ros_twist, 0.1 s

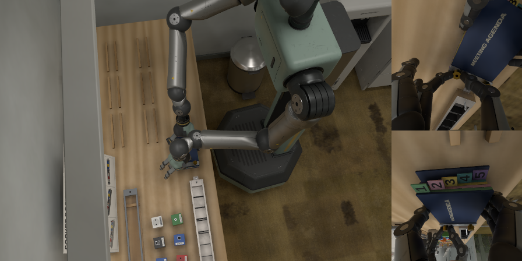R 466 90 30, 8 44 -89, -99 12 -3, 99, tips 0 -60 145, 23 54 146, 0 57 146, -23 56 146. L 513 176 56, 4 1 -100, -97 -22 -4, 10, tips 0 15 144, 23 -78 145, 0 -13 146, -23 -78 145. Base. Camera 551 625 1758, -8 -32 -94, -97 26 -1

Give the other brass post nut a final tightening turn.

right_twist: {linear: {x: 0.000, y: 0.000, z: 0.000}, angular: {x: 0.00, y: 0.00, z: 0.00}}
right_gripper: {position: 0.084}
right_thumb: {thumb_x: 0.000, thumb_y: 0.000, thumb_z: 0.000}
right_index: {index_x: 0.000, index_y: 0.000, index_z: 0.000}
right_middle: {middle_x: 0.000, middle_y: 0.000, middle_z: 0.000}
right_ring: {ring_x: 0.000, ring_y: 0.000, ring_z: 0.000}
left_twist: {linear: {x: 0.000, y: 0.000, z: 0.000}, angular: {x: 0.00, y: 0.00, z: -0.87}}
left_gripper: {position: 0.000}
left_thumb: {thumb_x: 0.000, thumb_y: 0.000, thumb_z: 0.000}
left_index: {index_x: 0.000, index_y: 0.000, index_z: 0.000}
left_middle: {middle_x: 0.000, middle_y: 0.000, middle_z: 0.000}
left_ring: {ring_x: 0.000, ring_y: 0.000, ring_z: 0.000}
cmd_vel: {linear: {x: 0.000, y: 0.000}, angular: {z: 0.00}}
